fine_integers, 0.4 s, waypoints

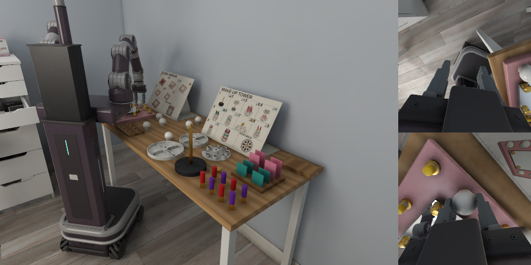R 481 -123 72, 0 1 -100, 16 -99 -1, 43. L 353 264 113, 0 -1 -100, 25 -97 1, 52. Base. Camera -1211 -813 600, 91 14 -40, 15 -99 1
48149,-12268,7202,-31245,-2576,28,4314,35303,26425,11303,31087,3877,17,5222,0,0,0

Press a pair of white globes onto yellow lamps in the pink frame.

48137,-12217,6464,-31242,-2580,2,3371,35299,26436,11291,31084,3876,5,5222,-6,2,2
